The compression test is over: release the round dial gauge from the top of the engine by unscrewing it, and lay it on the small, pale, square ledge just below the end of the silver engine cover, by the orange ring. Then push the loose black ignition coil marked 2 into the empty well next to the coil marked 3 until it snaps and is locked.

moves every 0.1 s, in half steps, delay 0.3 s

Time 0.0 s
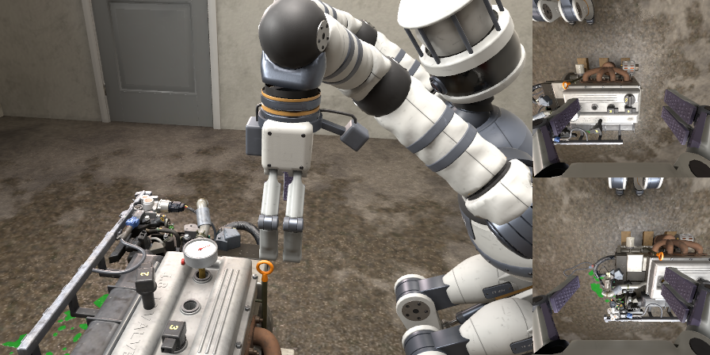C528 R510581469500600500487500401120e553546516 L505575361500600500487500401120e542544411

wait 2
L502504502500502496500
L506512503501506492500
L510522505503510486500e498500498
L513528507504516480500e500500498
L517532510504520474500e500500498
L521538512505526468500e496504498
L525540514505530464500e496504498
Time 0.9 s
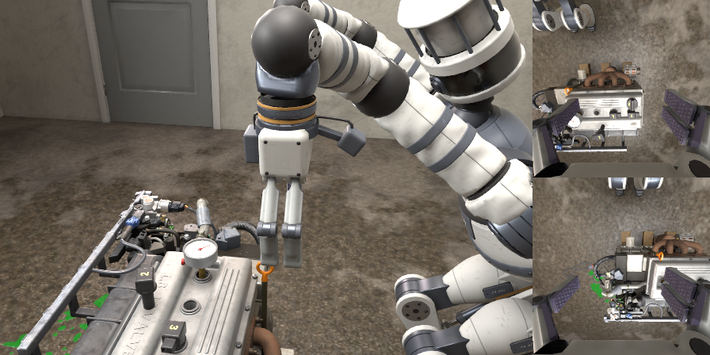C528 R510581469500600500487500401120e553546516 L507578362508600501481503402120e542545411

L527542516506536460500e496504498
L528540519508542457500e496504498
L530536519510548453500e494504497
L528534519511554449500e494508499
L524530518513560449500e496506500
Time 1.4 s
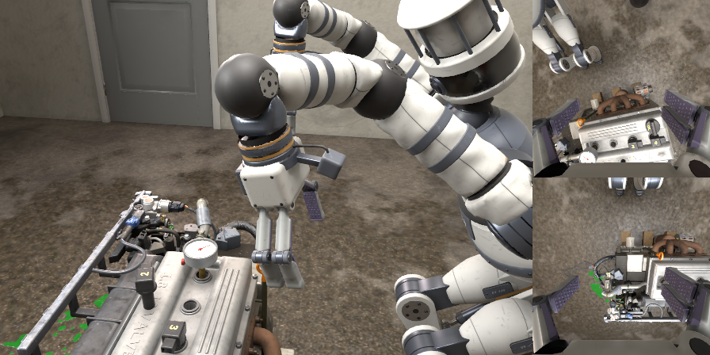C528 R510581469500600500487500401120e553546516 L512587365535594500461515409120e541545411

L519526518513566449500e496506502
L511520517515570449500e498504502
L498514518515574449500e498506504
L486510521517578449500e498506504
L472508526516584451500e501504506
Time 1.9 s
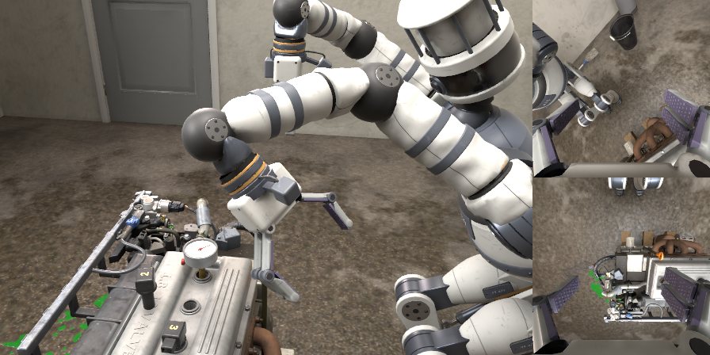C528 R510581469500600500487500401120e553546516 L519595370567571481434546440120e540547411

L459506533516586453500e501504506
L448506544516588459500e501502508
L439508555515584465500e502502504
L432512566514580475500e498504500
L429514574515572485500e493506491
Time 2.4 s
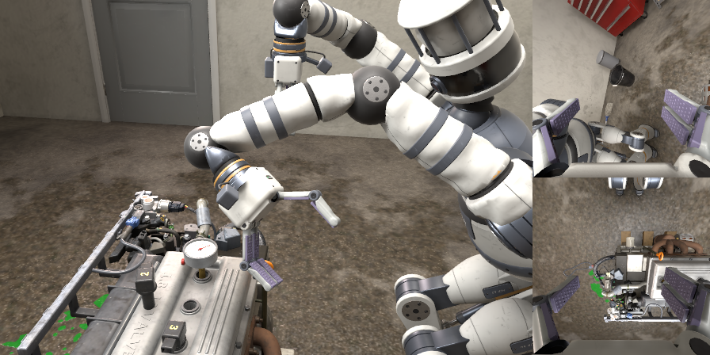C528 R510581469500600500487500401120e553546516 L513597376565547440439579496120e539548412

L432516582518562498500e489508489
L436514587524552506500e487510487
L440510587527544512500e487510485
L444504583531536515500e486512479
L453498576535530513500e486510475
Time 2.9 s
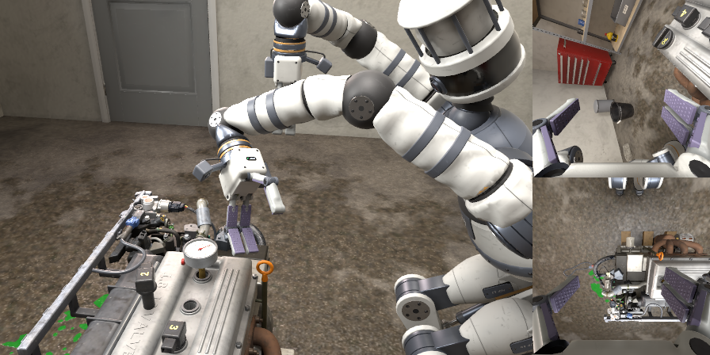C528 R510581469500600500487500401120e553546516 L495600396522551417463583542120e538551411

L462496567540528506500e485508469
L471496556545530494500e483506460
L480498544546532484500e482508454
L487500535546536476500e480514450
L492498527544538474500e483516446
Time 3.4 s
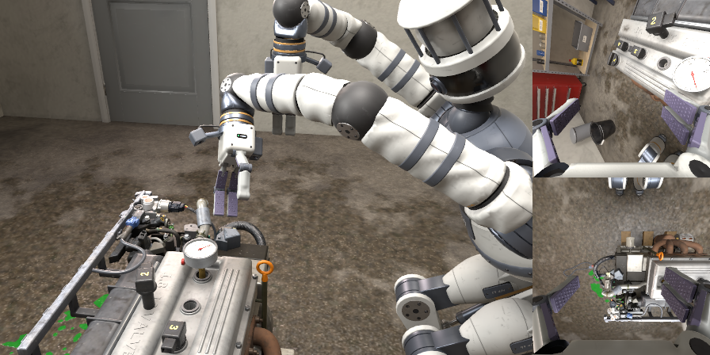C528 R510581469500600500487500401120e553546516 L484600413498573431472566570120e535553407

L494494520544540476500e485510446
L495488514542540478500e489514447
L495484508540538483500e488512449
L494482501535534487500e492514453
L492480499533530493500e494510457
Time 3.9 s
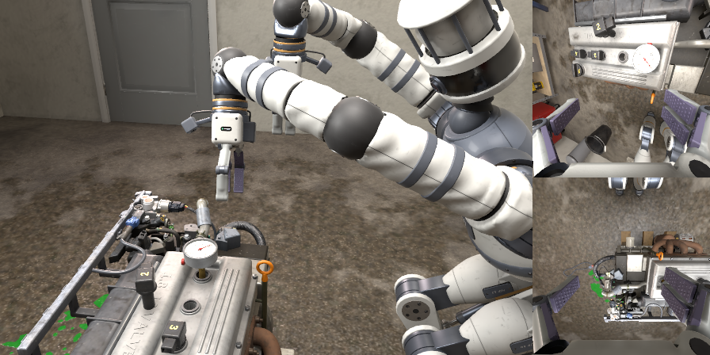C528 R510581469500600500487500401120e553546516 L482598421498593464509536593120e531556396

L492480497527524494500e497512468
L492482495522520498500e496508472
L495486493518516500500e496506476
L496490496514512499500e498506482
L498492496508508501500e497502490
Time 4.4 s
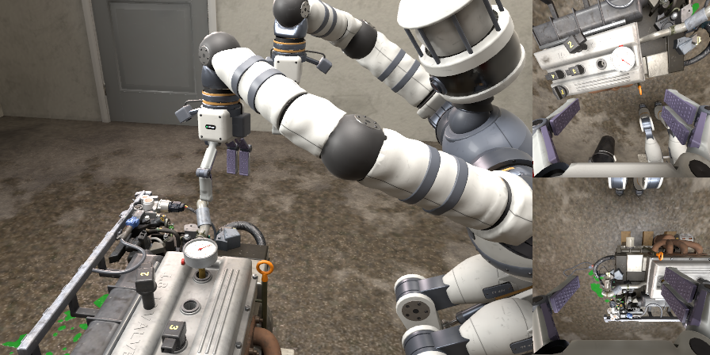C528 R510581469500600500487500401120e553546516 L480593421500600492536508593120e529558385

hold
hold
hold
R500502500e504494498 L500502502
R498514500e525472492 L498514502500500498500e510482499
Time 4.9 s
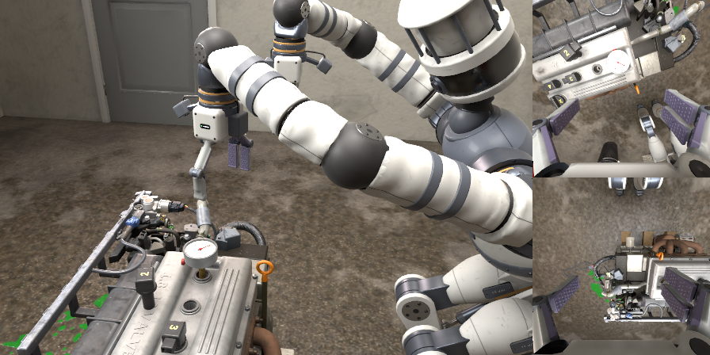C528 R510581469500600500487500401120e553546516 L479591420500600500543500590120e528559381

R498532500e523486492 L498534502e518472498
R498546502e508520501 L498546498e522476498
R500548500e489552509 L500548498e520492500
R500536502e487550509 L500532498e520492504
R504514500e492530505 Le519486508
L502498500
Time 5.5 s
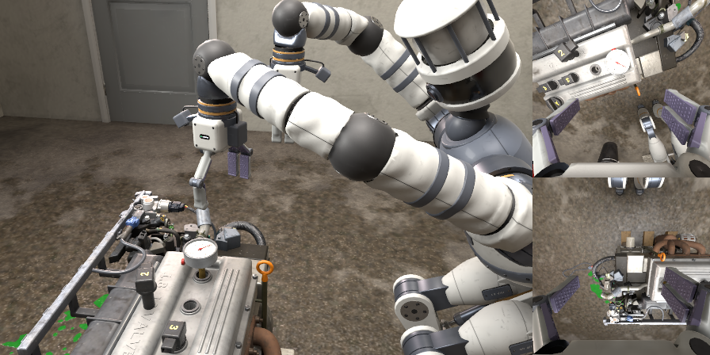C528 R510587469500600500487500401120e556545515 L479597420501600499544500590120e531556381

hold
hold
hold
hold
R506508521 L477518506500496502483
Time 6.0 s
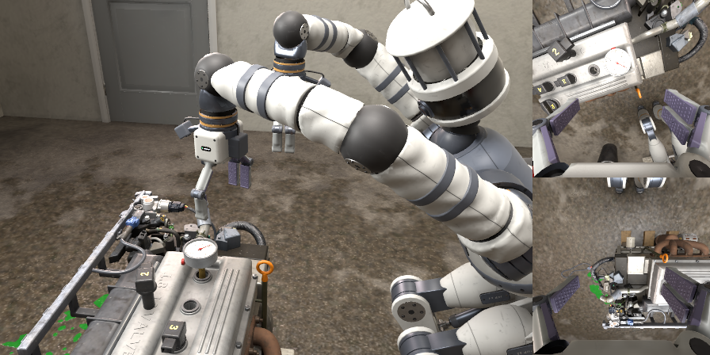C528 R510591469500600500487500401120e554552517 L479601420500600500543500590120e534554382

R512518545e510518547 L455542512500492502466e471546534
R518528574e518526572 L442578519500488500500
R520532590e527530583 L446600517500486500500
R523534600e532540589 L461600511500488502500
R525538603e533550585 L479586506500492504500
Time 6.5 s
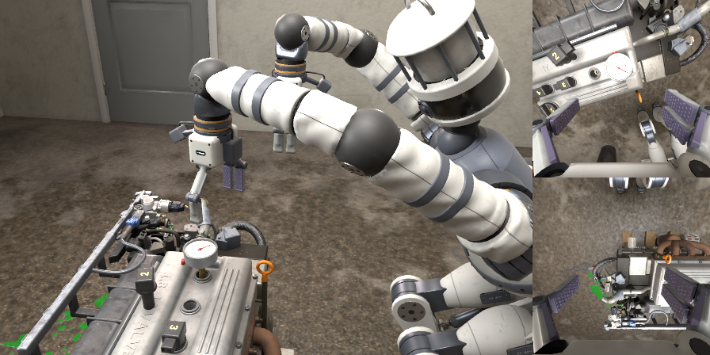C528 R511593473500600500487500401120e555553521 L475604421500600500541500591120e531558385

R525538601e541548580 L492566501
R527536603e548542572 L496552502
R525536603 L498540500
R523538600 L500534500500500500470
R524536596 L500520500
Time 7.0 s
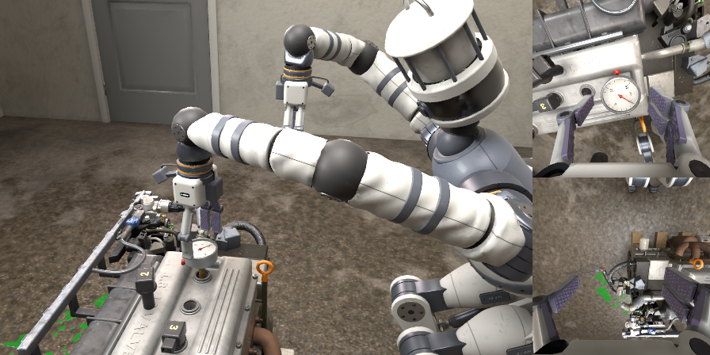C528 R517601496499600499487499401120e564563542 L468626423500600500534500594086e526570389

R522532590
R518524568
R510514543
R504506518
hold
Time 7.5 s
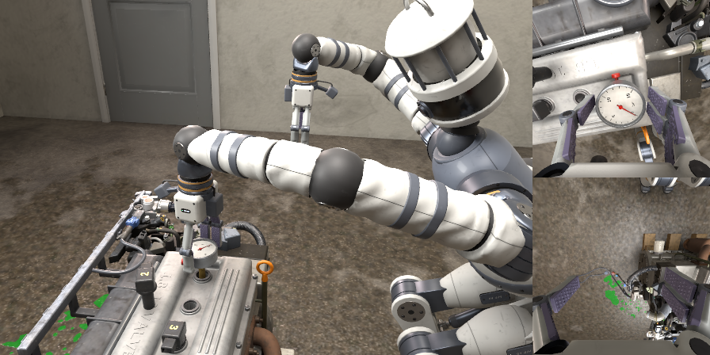C528 R523610520499600499487499401120e577572556 L467633424500600500534500594073e525572388

hold
hold
L502500500502486500500
L502500500502468500500
L502500500502440500500
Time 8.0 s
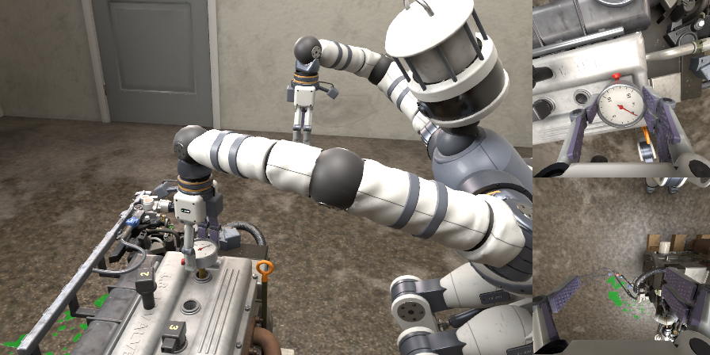C528 R524612526500600500487500401120e580574558 L467633423500600500534501594065e525572388

L502500502502416500500
L502500502502392500500
L502500502502376500500
L502500502502368500500
L502500502502370502500
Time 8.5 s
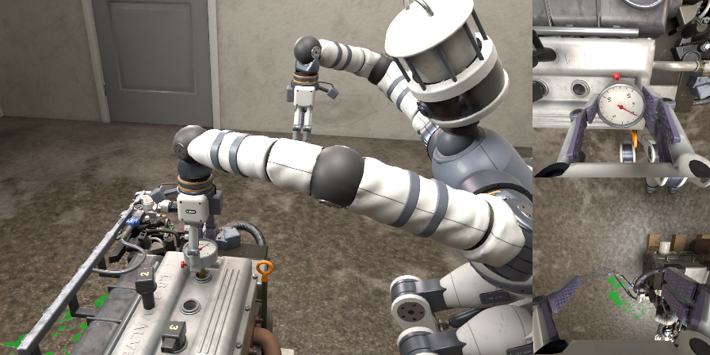C528 R524612526500600500487500401120e580574558 L467633423500600499494501600065e525571389

L500500502502370502500e504490502
L500500502502372502500
L500500504502370502500
L500500504500370502500
L500500504500370502500
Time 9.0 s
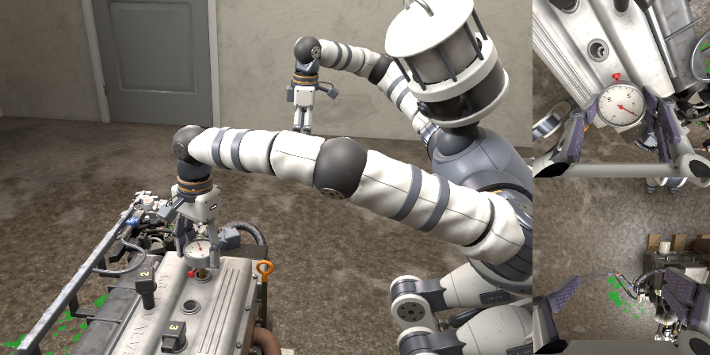C528 R524612526500600500487500401120e580574558 L467632423500600500414500551065e526569391

L500500502500370502500
L498500502500370502500
L498500502500370500500e503496512
L498500502500372500500
L498500502500370500500
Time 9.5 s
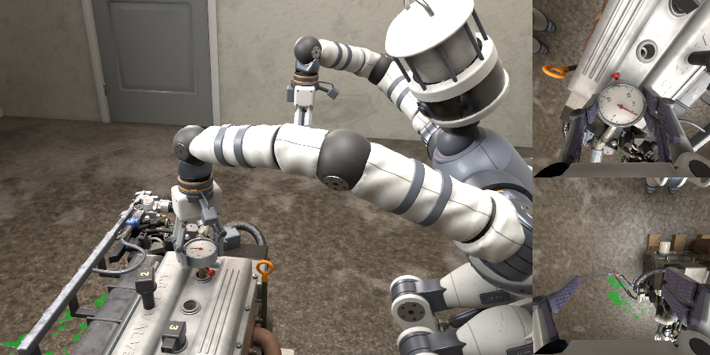C528 R524612526500600500487500401120e580574558 L467632423500600500415500447064e527566393

L498500502500370500500
L498500502500370500500
L498500500500370500500
L498500500500372500500
L498500500500372500500
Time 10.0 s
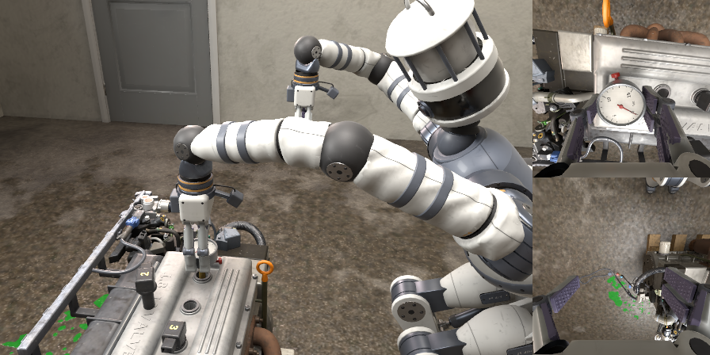C528 R524612526500600500487500401120e580574558 L467632423500600500509500400064e529565396

L498500500500372500500
L498500500500372500500e505498514
L498500500500372500500
L498500500500372500500
L498500500500380500515
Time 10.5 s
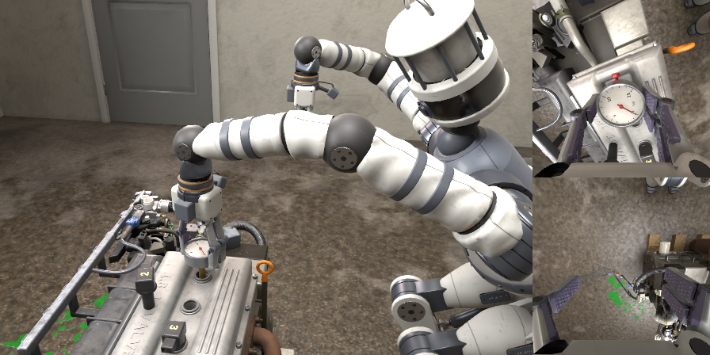C528 R524612526500600500487500401120e580574558 L467632423500600500593500462064e530563401

L498500500500422500500
L498500500500476500500
L500500500500544500500
L500500500498594500500
L500500500498624500500
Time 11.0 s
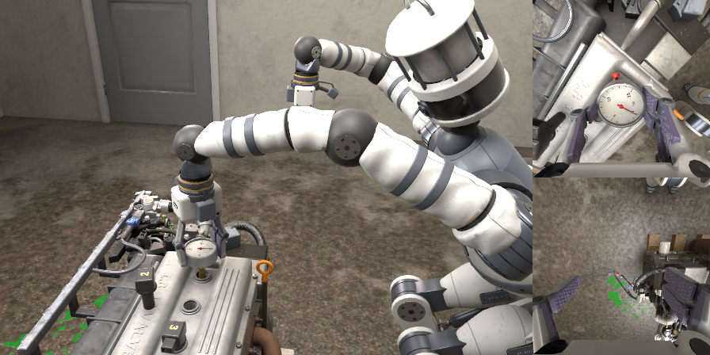C528 R524612526500600500487500401120e580574558 L467632423499600500582500557065e531563405

L500500500500628500500
L500500500500628500500e492502473
L500500500500626500500
L500500500500628500500
L500500500500628500500
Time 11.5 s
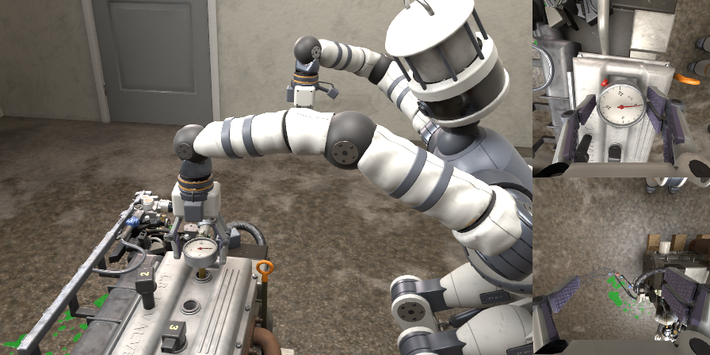C528 R524612526500600500487500401120e580574558 L467632423499600500597501477079e530563401

L500500498498628500500
L500502500498628500500
L500500500500628500500
L500500500500628500500
L500500500500626500500
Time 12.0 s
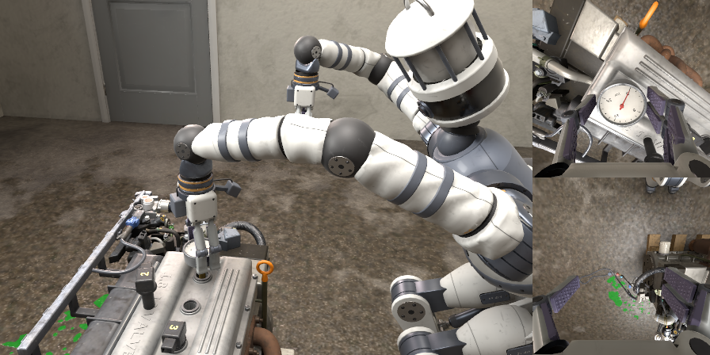C528 R524612526500600500487500401120e580574558 L467632423499600500535500406079e529564397

L500502500498628500500
L500500500498628500500
L500500500498628500500
L500500500500626500500
L500500500500626500500e493512483
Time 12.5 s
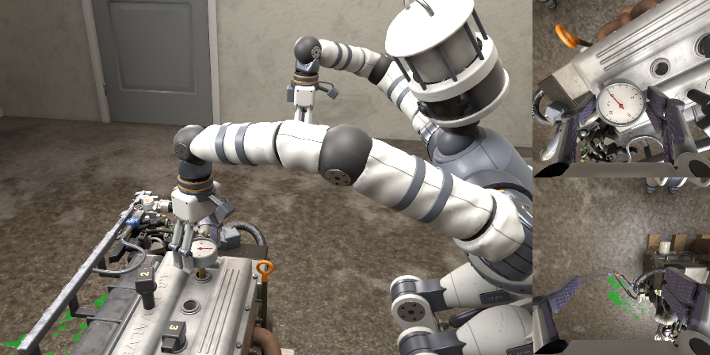C528 R524612526500600500487500401120e580574558 L467632423499600500434500425079e528566394

L500500500500626500500
L500500500498628500500
L500500500498628500500
L500500500500626500500
L500500500500626500500
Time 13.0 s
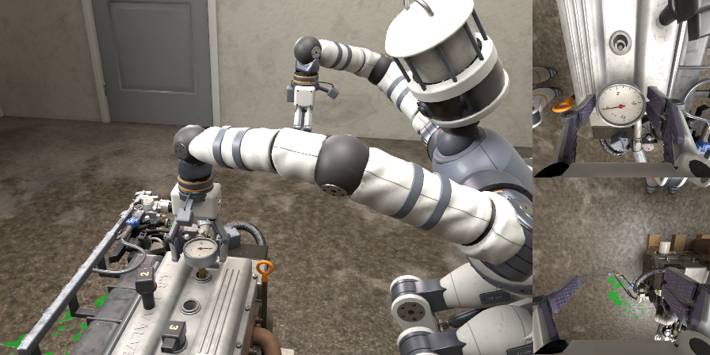C528 R524612526500600500487500401120e580574558 L467632423500600500403499524079e526568391

L500500500500626500500
L500500500500628500500
L500500500500620500477
L500500500500578500500
L500500500500534502500
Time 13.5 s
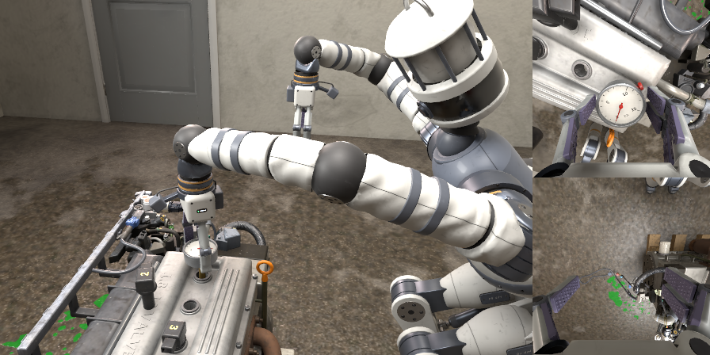C528 R524612526500600500487500401120e580574558 L467632423500600500476500597079e525570389

hold
L500500500500500500500
hold
hold
hold
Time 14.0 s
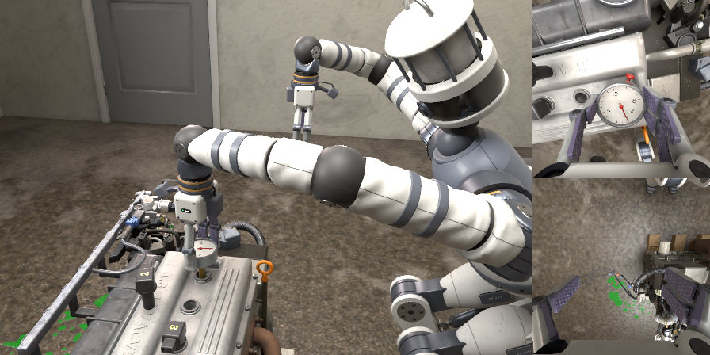C528 R524612526500600500487500401120e580574558 L467632423499600500532500595066e525571388

L500500500500452500500e498502500
L500500500500402500500
L500500500500372500500
L500500502500374500500
L500500502500374500500
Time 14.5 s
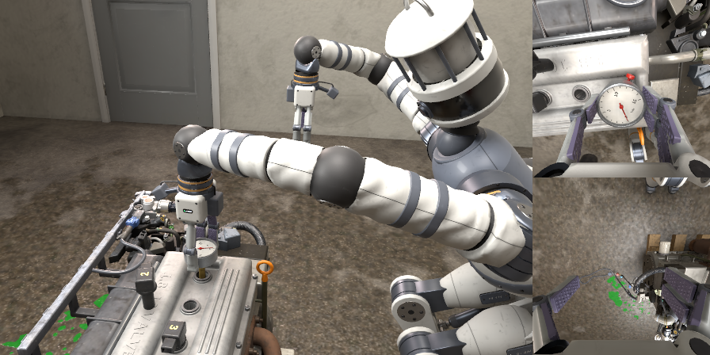C528 R524612526500600500487500401120e580574558 L467632423500600500513500599065e525571388

L500500502500372500500
L500500502500372500500
L500500502500372500500e503494508
L500500502500372500500
L498500502500372500500
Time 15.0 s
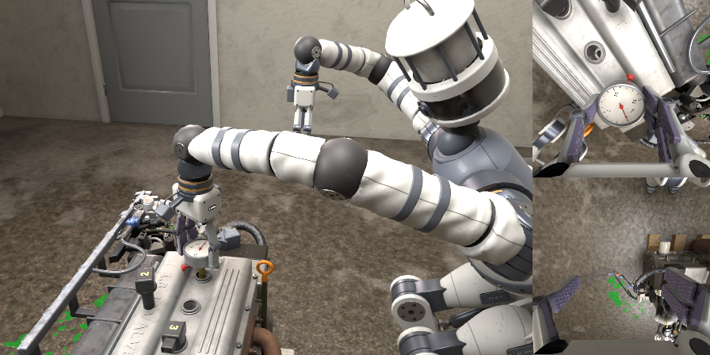C528 R524612526500600500487500401120e580574558 L467632423500600500418500558065e526569390

L498500502500370500500
L498500502500372500500
L498500502500372500500
L498500502500374500500
L498500502500372500500
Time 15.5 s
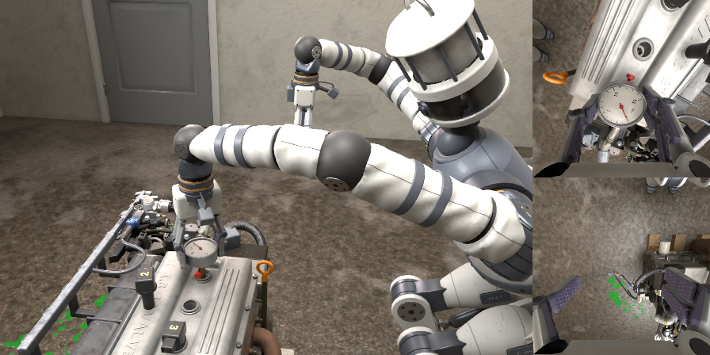C528 R524612526500600500487500401120e580574558 L468632423500600500411500454065e527567392

L498500502500370500500e503498510
L498500500500370500500
L498500500500372500500
L498500500500374502500
L498500500500374502500
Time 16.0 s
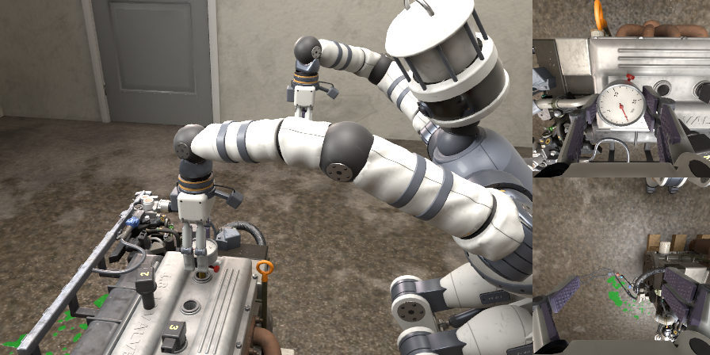C528 R524612526500600500487500401120e580574558 L468632423500600500499500400065e528565396

L498500500500370502500
L498500500502370502500
L498500500500372502500
L498500498500372502500
L498500498500372502500
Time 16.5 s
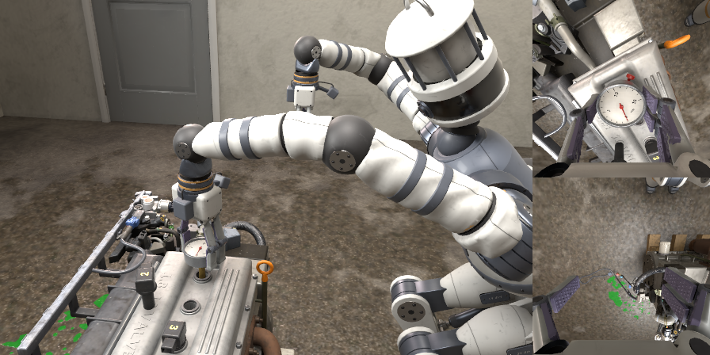C528 R524612526500600500487500401120e580574558 L467632423500600500588500453065e530564400

L500500498500380502514
L500500500500424502500
L500500500500478502500
L500500500500544502500
L500500500500594500500e496500480
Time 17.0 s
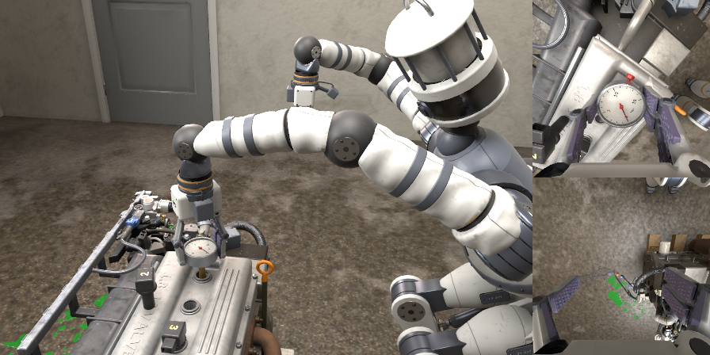C528 R524612526500600500487500401120e580574558 L467632423500600500583500556066e531563405

L500500500498622500500
L498500500498626500500
L498500500500626500500
L500500500500628500500
L502500500500628500500
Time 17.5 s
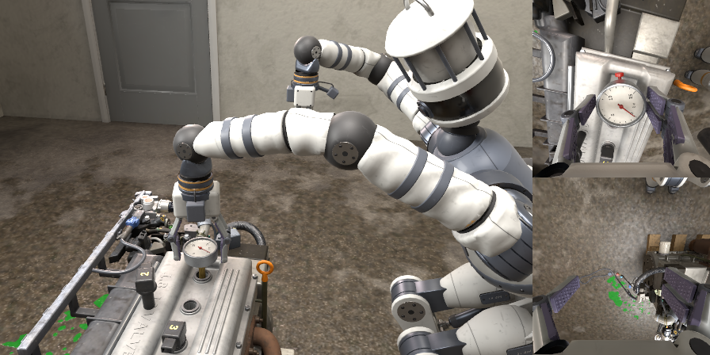C528 R524612526500600500487500401120e580574558 L467632423500600500600500498079e531563402

L502500500500626500500
L500502500500628500500
L500502500498628500500
L500500500498626500500
L500498500500626500500e492510477
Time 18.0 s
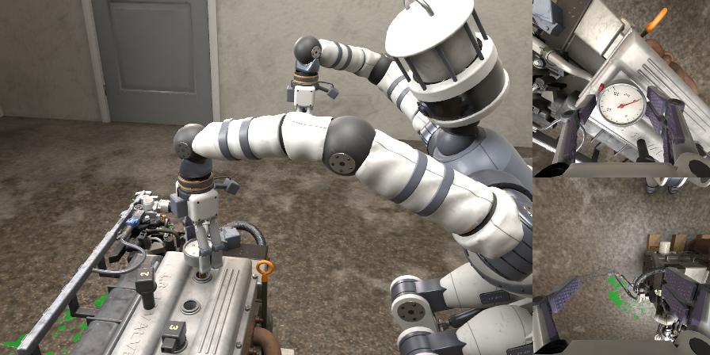C528 R524612526500600500487500401120e580574558 L467632423499600500546501411079e530564398

L500500500500626500500
L500500500500626500500
L500500500498626500500
L500500500498626500500
L500502500500628500500
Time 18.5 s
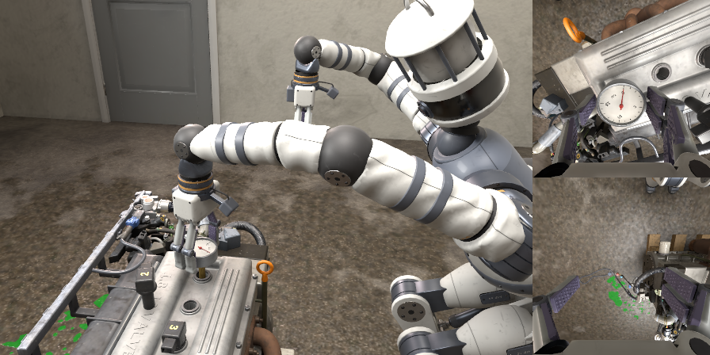C528 R524612526500600500487500401120e580574558 L467632423499600500443500418079e528566394

L500500500500628500500
L500500500500626500500
L500500500498628500500
L500500500498628500500
L500500500500626500500
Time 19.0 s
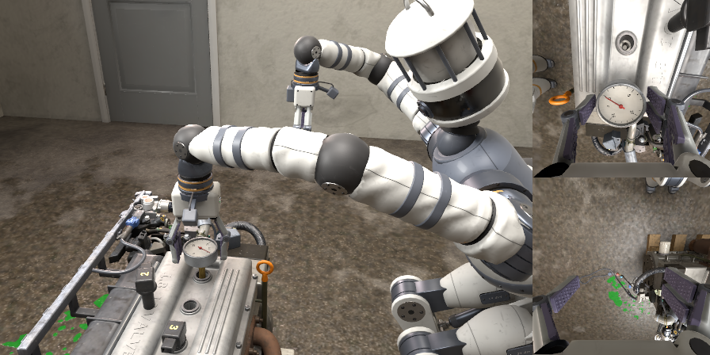C528 R524612526500600500487500401120e580574558 L467632423500600500402499522079e526568391

L500500500500626500500
L498500500500626500500e495514490
L500500500500628500500
L500500498500618500477
L500502500500580500500
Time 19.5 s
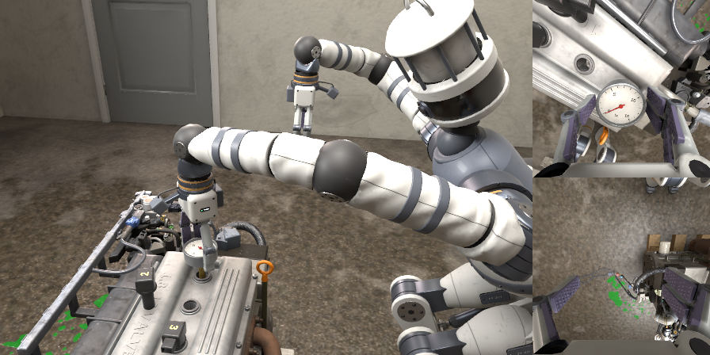C528 R524612526500600500487500401120e580574558 L467632423500600500463500593079e526570389

L500500500500534500500
hold
L500500500
hold
hold
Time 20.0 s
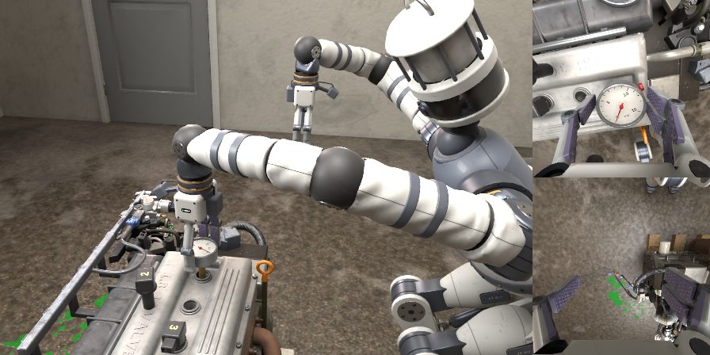C528 R524612526500600500487500401120e580574558 L467632423500600500530500595079e525572388

hold
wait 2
L500502502500452500500
L500502502500404500500
L500502502500374500500
L500502502500370500500e501496506
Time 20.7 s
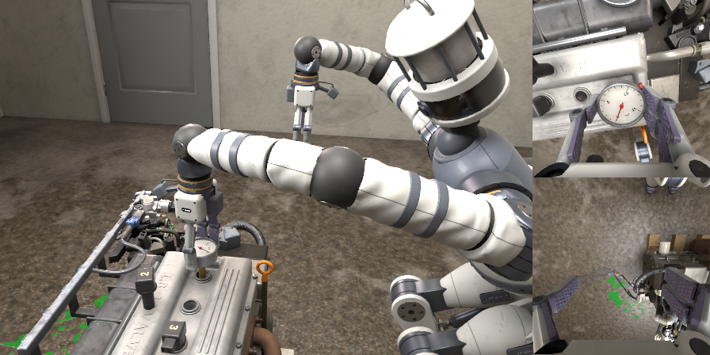C528 R524612526500600500487500401120e580574558 L467632423500600500530500595065e525572388

L500502502500370500500
L500502502500372500500
L498502502500372500500
L498502502500370500500
L498502502500370500500
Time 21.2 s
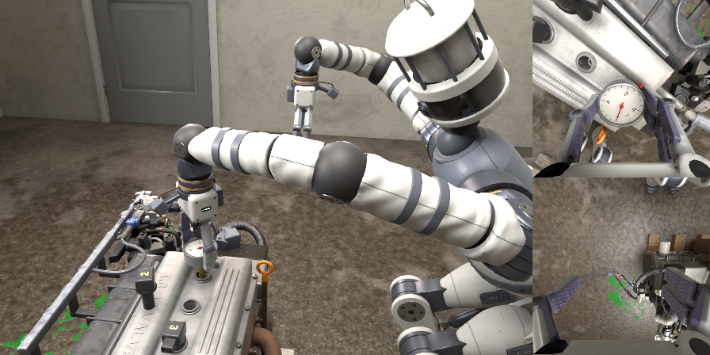C528 R524612526500600500487500401120e580574558 L467632423500600500432500573065e526569390

L498502502500370500500
L498502502500370502500
L498502502500370500500
L498502500500372500500e505494508
L498502500500372500500
